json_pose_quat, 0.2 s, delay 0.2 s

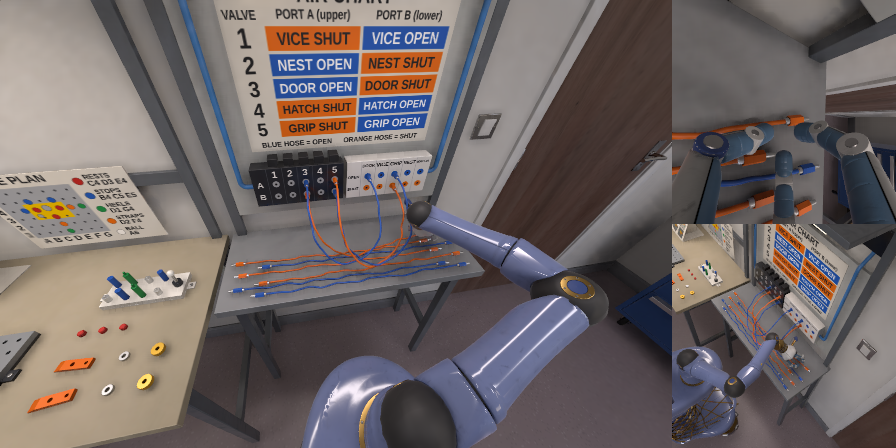R 579 -309 49, 47 -52 -71, -39 -85 35, 24, tips 0 -20 147, 17 10 147, -18 10 147. Base. Head -10 41. Camera 23 136 617, 74 -13 -66, -18 -98 0
{"arm": {"position": [0.579, -0.309, 0.049], "rotation": [0.238, 0.915, -0.139, 0.294], "gripper": 0.024, "thumb": [0.000, -0.020, 0.147], "index": [0.017, 0.010, 0.147], "middle": [-0.018, 0.010, 0.147]}, "base": [0.000, 0.000, 0.000], "head": [-0.176, 0.717]}

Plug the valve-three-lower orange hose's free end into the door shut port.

{"arm": {"position": [0.591, -0.319, 0.041], "rotation": [0.236, 0.916, -0.132, 0.296], "gripper": 0.023, "middle": [-0.017, 0.010, 0.147]}}
